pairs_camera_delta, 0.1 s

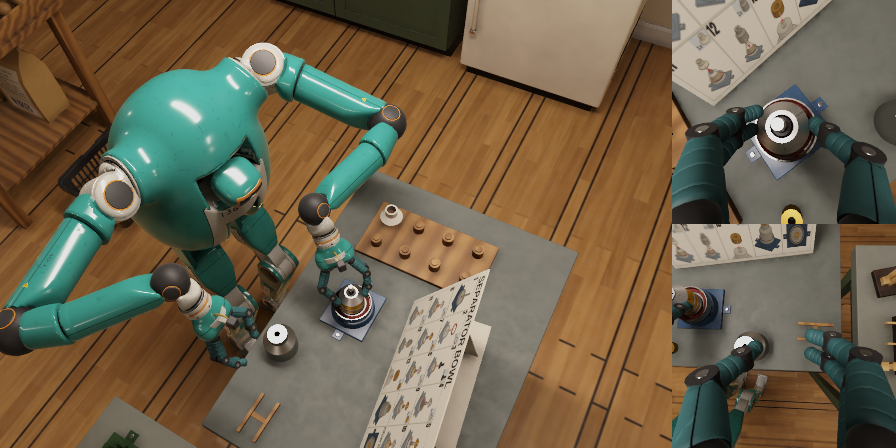R -188 254 1279, 50 63 60, -43 78 -46, 46, tips 0 -32 145, 12 31 146, -12 31 147. L 35 165 1446, 35 84 41, -91 40 -5, 52, tips 0 36 145, 12 -30 146, -12 -36 146. Base. Camera 1397, -7 -54 -84

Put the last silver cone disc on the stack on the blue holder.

R: position x=+0 y=+0 z=+0 grip=+1 thumb thumb_x=+0 thumb_y=+1 thumb_z=+1 index index_x=+0 index_y=+0 index_z=+0 middle middle_x=+0 middle_y=+0 middle_z=+0 | L: position x=+1 y=+4 z=+6 grip=-15 thumb thumb_x=+0 thumb_y=-2 thumb_z=+0 index index_x=+0 index_y=+0 index_z=+0 middle middle_x=+0 middle_y=+4 middle_z=-1
